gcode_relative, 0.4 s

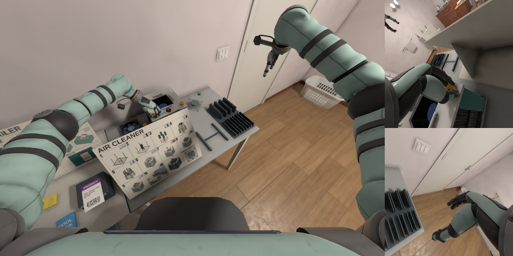R 619 -322 407, -3 0 -100, 84 -54 -3, 69, tips 12 -2 104, 18 80 105, 3 80 105. L 555 207 188, 0 0 -100, 2 100 0, 13, tips 15 -27 104, 18 -50 104, 3 -55 105. Base. Head 0 52. Camera 76 0 706, 61 0 -79, 0 -100 0

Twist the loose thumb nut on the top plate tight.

T1 G91 G1 X0.3 Y-0.1 Z-0.3 A0.0 B0.0 C0.0 S68.6
T2 G91 G1 X3.3 Y-0.3 Z0.5 A0.0 B0.2 C6.7 S17.4
T2 M100 (thumb) 3.6 19.7 7.3
T2 M100 (index) 0.7 -10.9 3.6
T2 M100 (middle) -0.5 -11.1 3.3
